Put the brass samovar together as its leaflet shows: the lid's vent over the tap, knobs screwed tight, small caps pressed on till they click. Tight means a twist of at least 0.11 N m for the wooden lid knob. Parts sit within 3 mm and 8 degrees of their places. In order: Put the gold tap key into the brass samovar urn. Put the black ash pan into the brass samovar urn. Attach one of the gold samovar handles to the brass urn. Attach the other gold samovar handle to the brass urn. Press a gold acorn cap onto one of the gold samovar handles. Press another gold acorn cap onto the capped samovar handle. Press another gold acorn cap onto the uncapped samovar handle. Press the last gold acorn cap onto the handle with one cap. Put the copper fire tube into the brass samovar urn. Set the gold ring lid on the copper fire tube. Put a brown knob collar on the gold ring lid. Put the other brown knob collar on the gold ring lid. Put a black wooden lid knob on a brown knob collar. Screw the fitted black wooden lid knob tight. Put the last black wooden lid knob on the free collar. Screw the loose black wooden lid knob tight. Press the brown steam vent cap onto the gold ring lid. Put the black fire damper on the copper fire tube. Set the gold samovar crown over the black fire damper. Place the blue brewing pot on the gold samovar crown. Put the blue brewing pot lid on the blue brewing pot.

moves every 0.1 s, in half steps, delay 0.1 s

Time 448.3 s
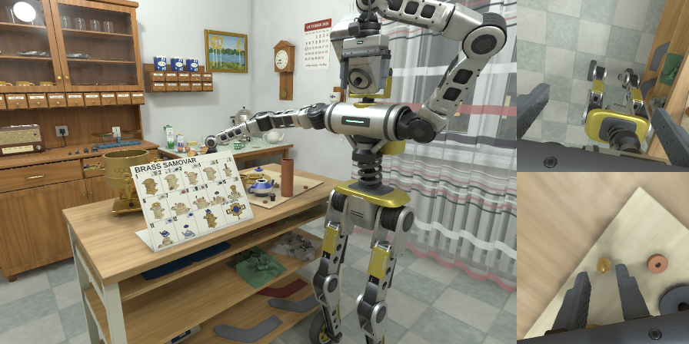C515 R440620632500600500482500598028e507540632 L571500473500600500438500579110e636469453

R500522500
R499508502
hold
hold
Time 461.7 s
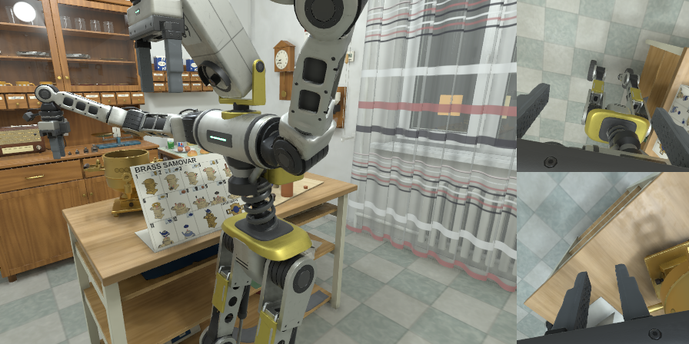C515 R323557517500600500482500598028e387529534 L459500383500600500438500578110e524469364

R500500500 B495500500
B489500500
B480500500
B472500500
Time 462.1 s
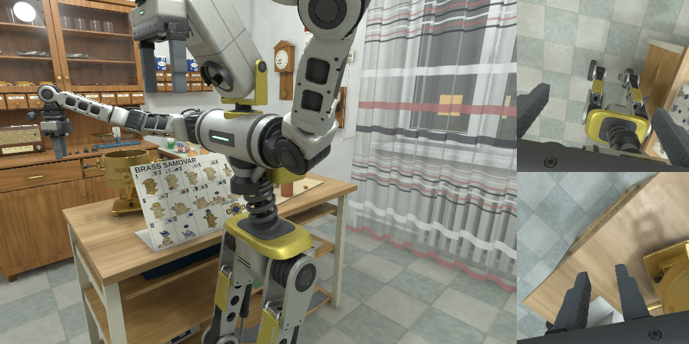C515 R325557518500600500482499598028e389529535 L461500385500600500438500578110e525469365

B464500500
B457500500
B450500500
B444500500
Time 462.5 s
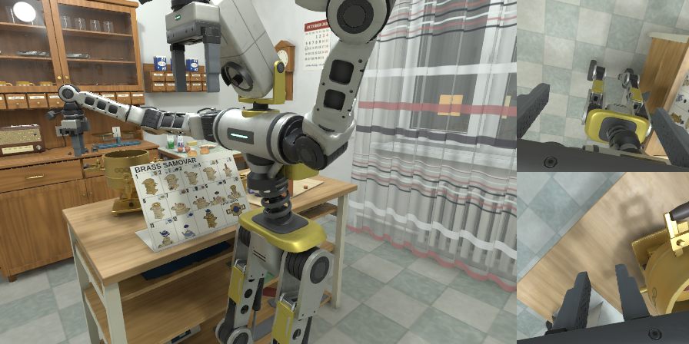C515 R337557528500600501482499598028e400529544 L474500395500600500438500578110e537469374

B439500500
B435500500
B432500500
B429500500
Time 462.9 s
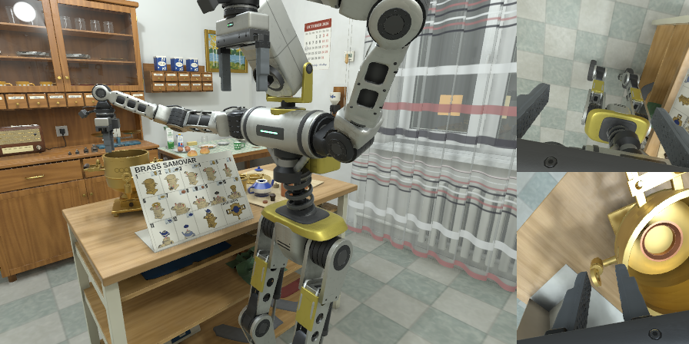C515 R358557545500600500482500598028e420529560 L494500412500600500438500578110e557469390

B428500500
B427500500
B428500500
B430500500
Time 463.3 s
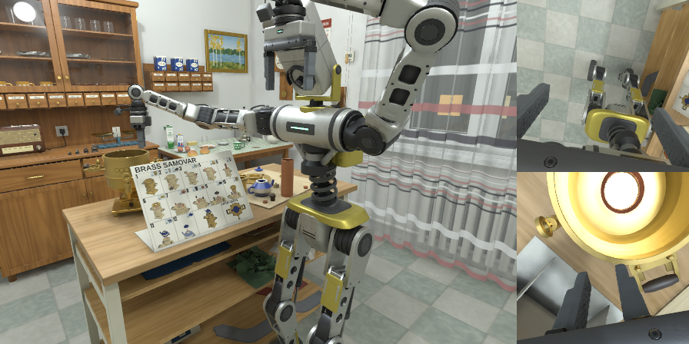C515 R385557567500600500482500598028e450529584 L522500433500600500438500578110e587469414

B432500500
B435500500
B440500500
B445500500
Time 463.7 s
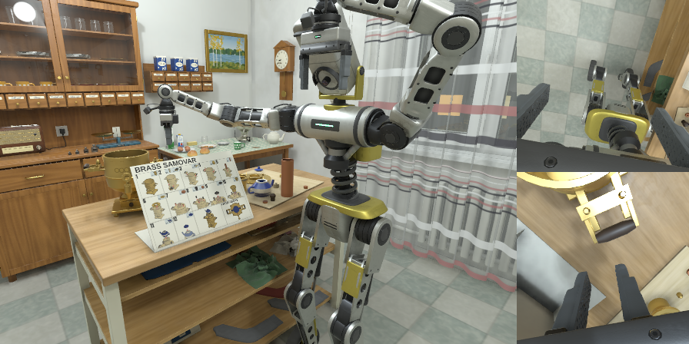C515 R405556582500600500482500598028e467529597 L541500449500600500438500578110e603469428

B451500500
B458500500
B465500500
B472500500
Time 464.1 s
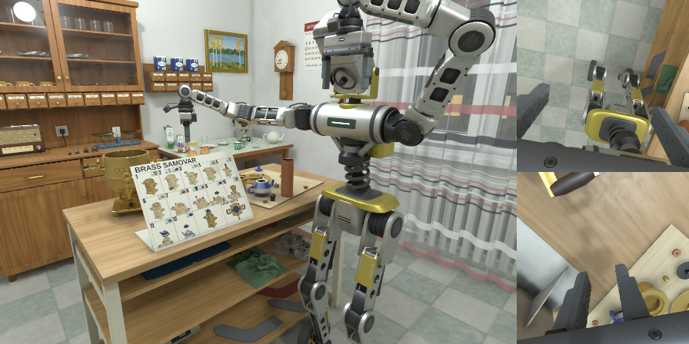C515 R420556595500600500482500598028e483529611 L557499462500600500438500578110e620469441

B480500500
B489500500
B495500500
B494500500
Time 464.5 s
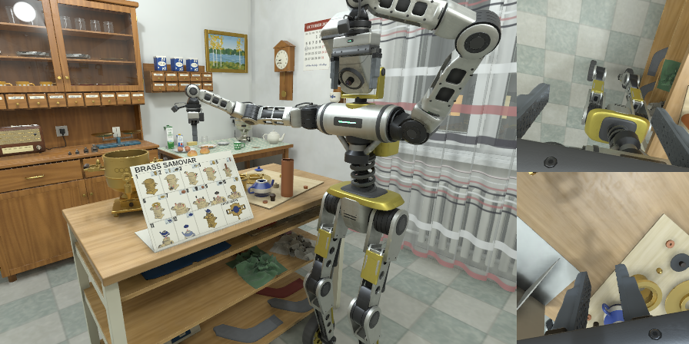C515 R426556600500600500482500598028e491529617 L563499466500600500438500578110e627469447

B487500500
B478500500
B469500500
B461500500
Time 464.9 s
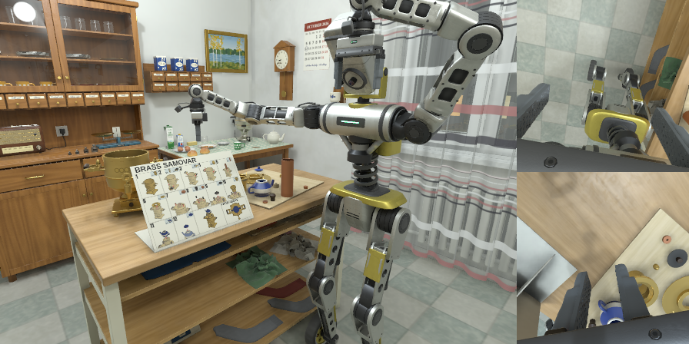C515 R431557603500600501482499598028e494529620 L567500470500600500438500578110e631469450

B455500500
B449500500
B443500500
B438500501
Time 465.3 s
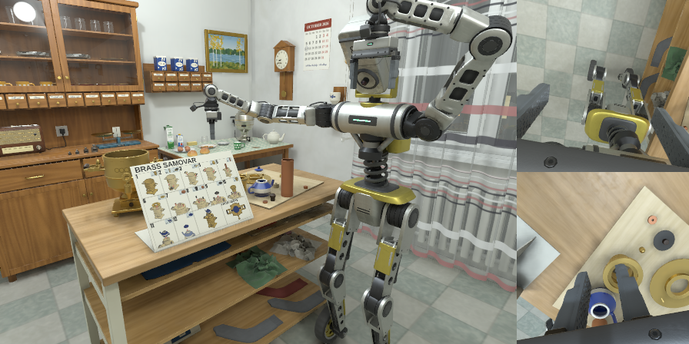C515 R446557616500600500482499598028e509529631 L583500482500600500438500578110e645469461

B434500501
B431500500
B429500500
B427500500
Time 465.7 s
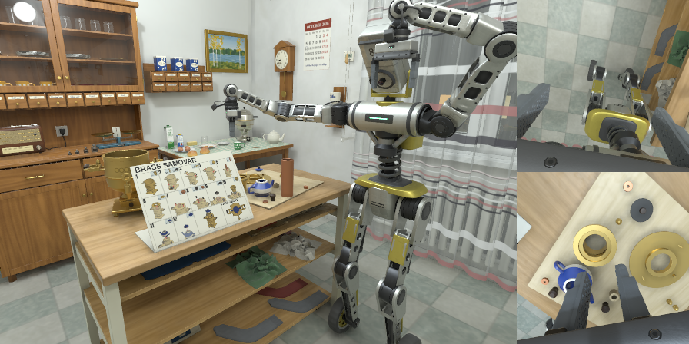C515 R469557633500600500482500598028e530529648 L605500500500600500438500578110e667469479

B427500500
B428500500
B430500500
B433500500
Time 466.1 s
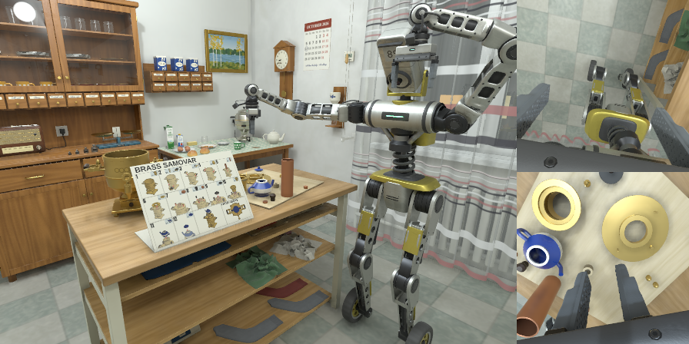C515 R496557655500600500482500598028e560529672 L632500522500600500438500578110e697469503

B436500500
B441500500
B446500500
B452500500
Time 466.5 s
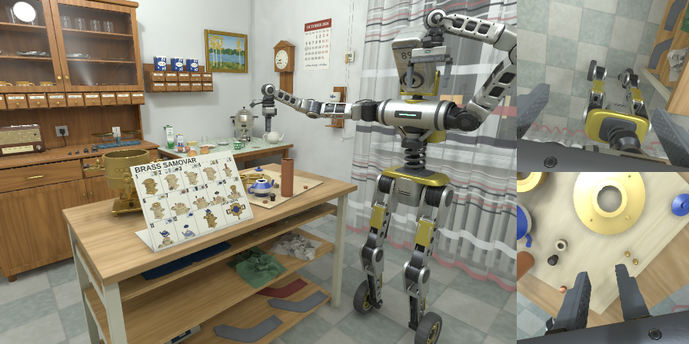C515 R514556670500600500482500598028e576529685 L650499536500600500438500578110e713469515

B458500500
B465500500
B473500500
B482500500
